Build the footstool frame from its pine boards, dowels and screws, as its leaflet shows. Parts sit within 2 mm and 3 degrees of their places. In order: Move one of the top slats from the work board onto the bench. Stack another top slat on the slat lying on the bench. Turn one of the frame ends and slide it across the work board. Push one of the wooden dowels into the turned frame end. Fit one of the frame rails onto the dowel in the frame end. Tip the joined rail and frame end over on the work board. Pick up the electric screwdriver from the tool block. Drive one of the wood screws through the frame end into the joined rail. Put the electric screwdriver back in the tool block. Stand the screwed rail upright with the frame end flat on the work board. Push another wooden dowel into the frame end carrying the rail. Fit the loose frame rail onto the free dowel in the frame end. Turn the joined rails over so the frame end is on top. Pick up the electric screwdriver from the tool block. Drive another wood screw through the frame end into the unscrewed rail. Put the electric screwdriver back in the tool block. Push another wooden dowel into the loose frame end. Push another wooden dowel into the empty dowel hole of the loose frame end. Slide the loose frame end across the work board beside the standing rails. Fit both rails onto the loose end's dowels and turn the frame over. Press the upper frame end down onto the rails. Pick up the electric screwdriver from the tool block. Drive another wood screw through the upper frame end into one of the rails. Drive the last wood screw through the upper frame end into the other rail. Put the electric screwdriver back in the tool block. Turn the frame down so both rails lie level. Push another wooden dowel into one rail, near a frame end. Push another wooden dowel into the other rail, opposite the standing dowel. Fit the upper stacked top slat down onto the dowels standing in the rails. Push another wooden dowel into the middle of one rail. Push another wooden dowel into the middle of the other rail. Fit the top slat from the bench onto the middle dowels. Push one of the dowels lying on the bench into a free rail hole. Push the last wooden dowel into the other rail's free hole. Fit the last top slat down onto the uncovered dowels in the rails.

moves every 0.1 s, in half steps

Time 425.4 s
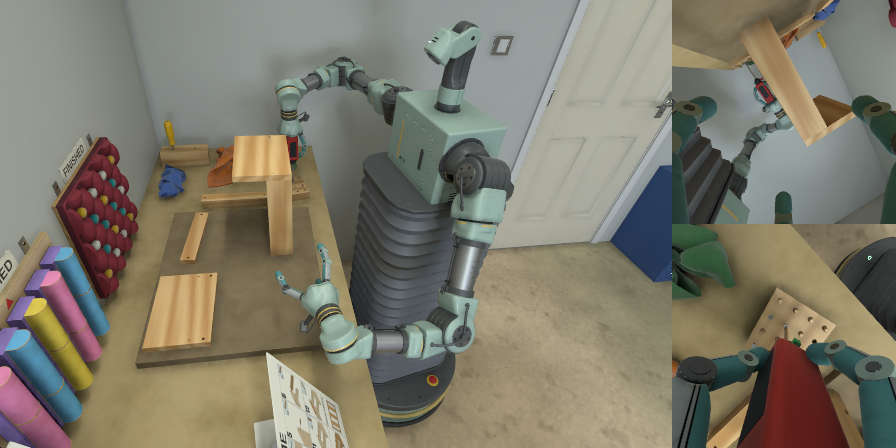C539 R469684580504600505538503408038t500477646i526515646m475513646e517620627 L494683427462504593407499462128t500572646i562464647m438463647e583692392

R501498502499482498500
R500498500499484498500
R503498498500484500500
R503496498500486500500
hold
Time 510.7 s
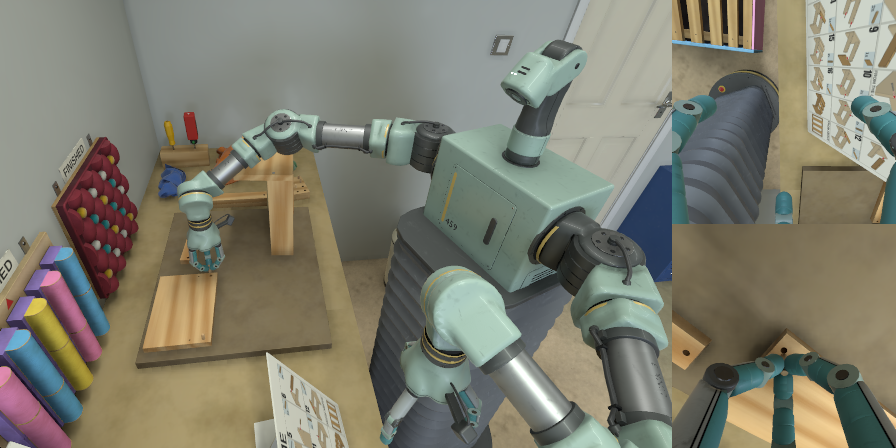C539 R423705447500600500534500406002t500492646i507505646m491505646e478613479 L544647321500600500424500436128t500572647i563464647m438464646e592611275

hold
R504500499t499510495m517492489
R502504499
R504508499
R503508500
R504510499
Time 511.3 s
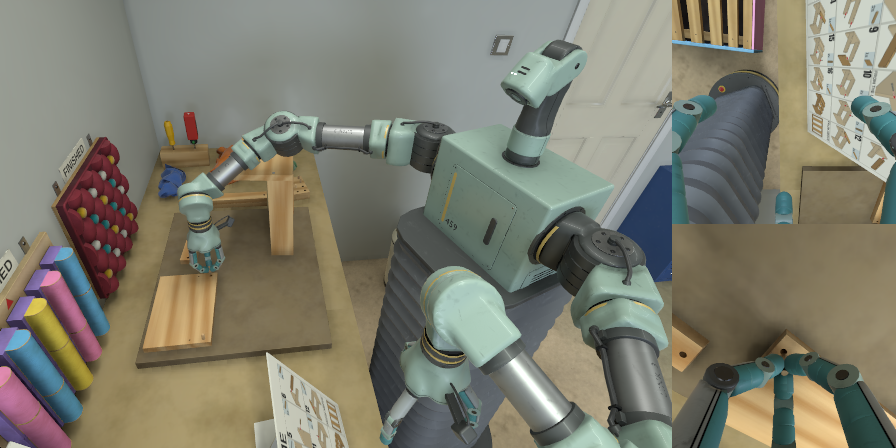C539 R423706447500600500534500406002t500492646i508505646m491505646e478614479 L544647321500600500424500436128t500572647i563464647m438464646e592611275

R503512500
R503514500
R503514500
hold
R504504499
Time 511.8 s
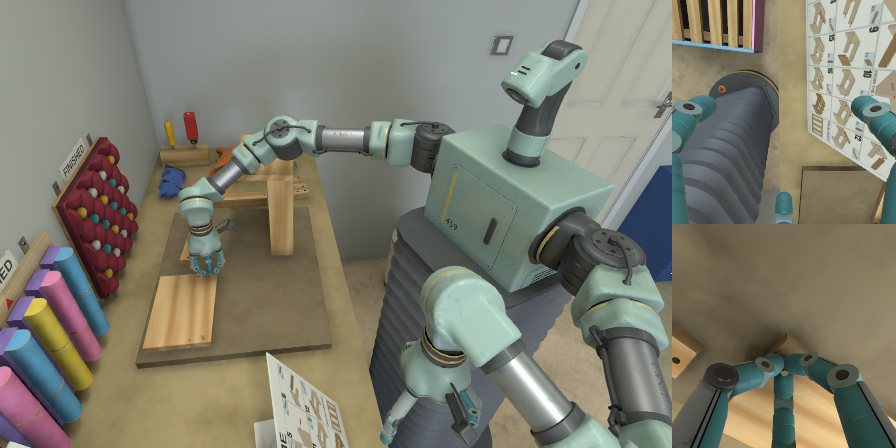C539 R423709447500600500534500406002t500491646i508505646m491505646e478616478 L544647321500600500424499436128t500572647i563464647m438464646e592611275

hold
hold
R504500499t500505498i492496496m508496496
R504496499t500501500i499500500m500500501
R504484499t500499500i501501500m499501500
R504474499t500498500i502502500m498502500
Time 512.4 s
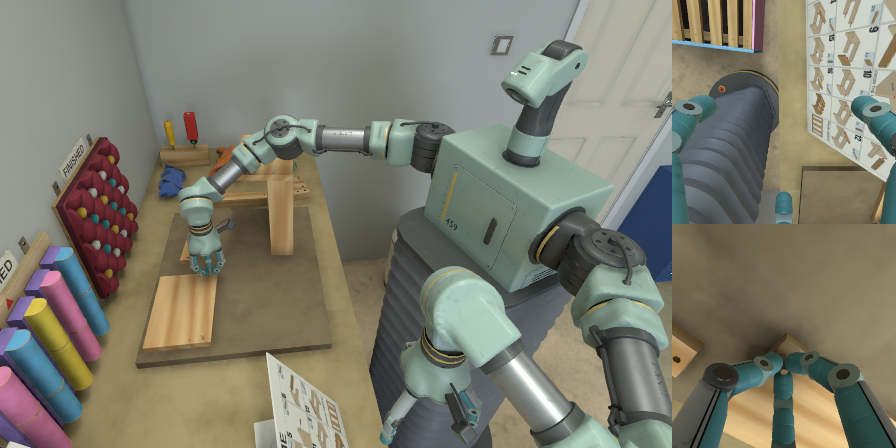C539 R423709447500600500534500406005t500490647i509505647m490505647e478616478 L544647321500600500424500436128t500572647i563464647m438464646e592611275

R505466496t500497499i503502499m497502499
R506468495t500494499i505503500m496503500
R510476487
R511488481t500496500
R510494480i502501500
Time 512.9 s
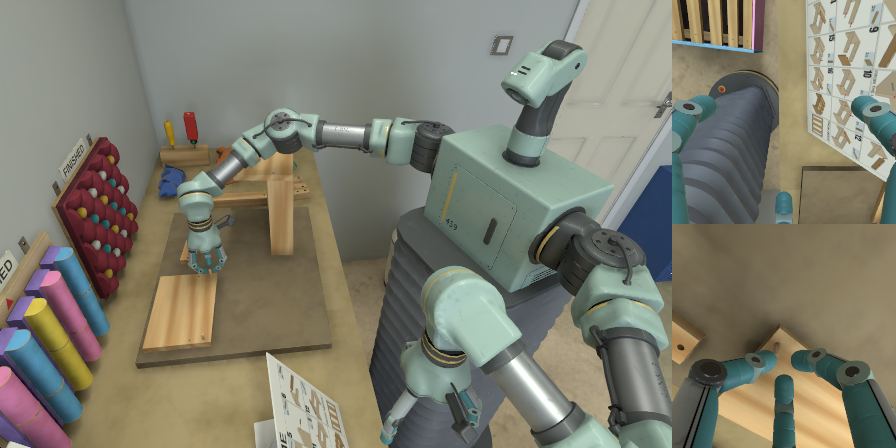C539 R424704444500600500534500406016t500483646i514508647m486508646e477612479 L544647321500600500424499436128t500572647i563464647m438464646e592611275

R506498485m499500500
R505504494
R504510499
R504518502
R502522503
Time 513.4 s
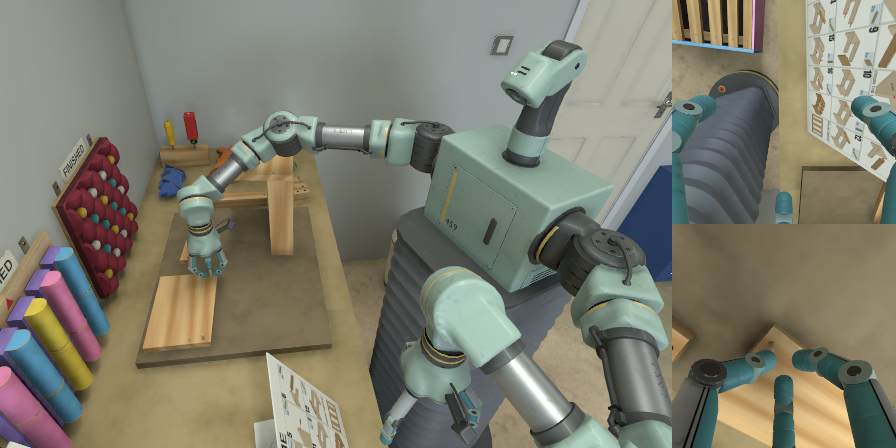C539 R424706443500600500534500406017t500484646i515509646m485508646e477613477 L544647321500600500424500436128t500572647i563464647m438464646e592611275

R502524503
R502530503
R502536503t500498502
R502540503t500496503
R504536502
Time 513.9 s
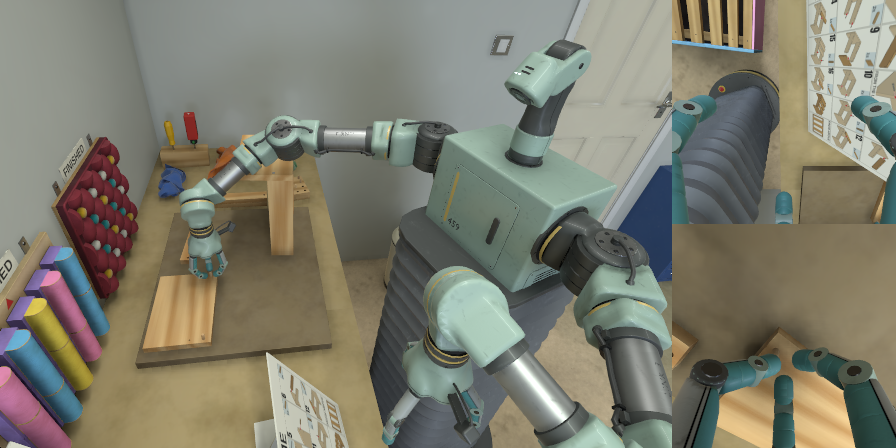C539 R424708445499600501533501406014t500489643i515509646m485508646e477616476 L545647321499600500424499436128t500572647i563464647m438464646e592611275

R504534499499498498500t500492505
Rt500490506
Rt500489507
Rt500487508
R506528495t500486508
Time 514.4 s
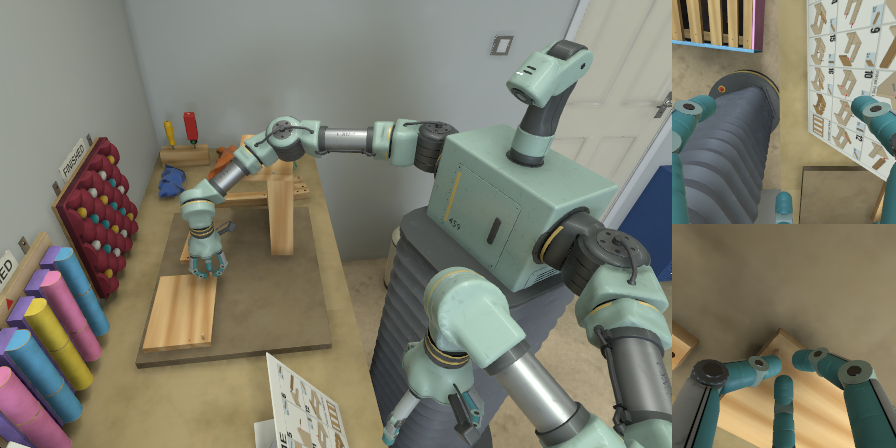C539 R424708445498600501533502406014t500489643i515509646m485508646e477616475 L545647321499600500424499436128t500572647i563464647m438464646e592611276

R507514492t500485509
R507500492t500484508
R506486495t500485507
R503478500t500488505
R502478503t500496501
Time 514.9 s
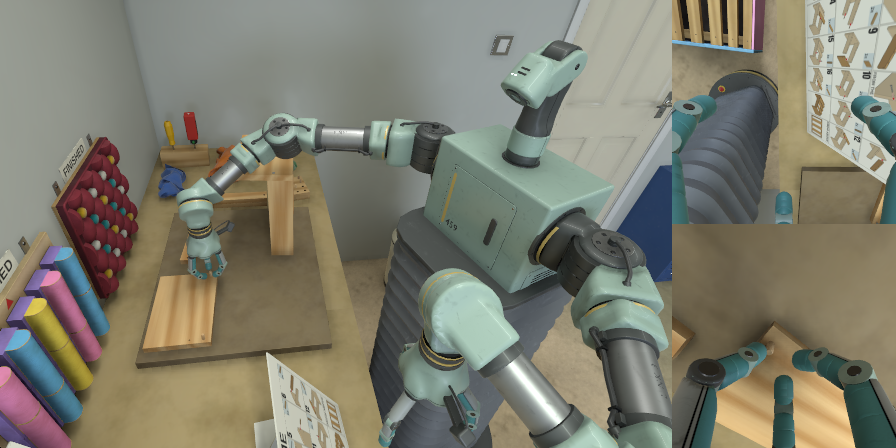C539 R424706443500600501534501406025t500472652i515509646m485508646e477614476 L544647321500600500424500435128t500572647i563464647m438464646e592611275

Rt500507497
R510490503t500510495
Rt500508496
hold
R502494499t500498499i504502500m496502500
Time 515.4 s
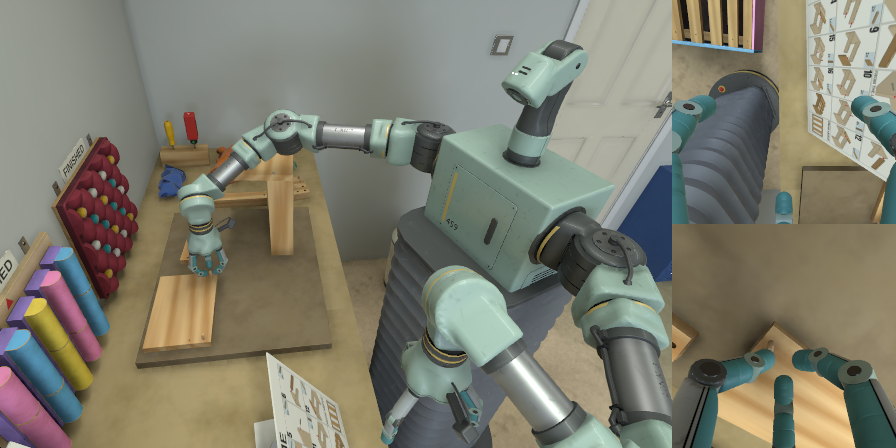C539 R425704443500600500534500406018t500482647i515509646m485508646e477613478 L545647321500600500424499435128t500572647i563464647m438464646e592611275

R508482497t500488500i511506500m489507500 L502498499500504500500
R516462495502502499500t500480500i518510500m482511500 L505498496500506500500
R531434491t500475500i522513500m478513500 L514494492500512500500
R543410484503504498500t500474500i524514500m476514500 L520492487500514500500
R558390480504504495500t500474500i524514500m476514500 L527490479500520500500
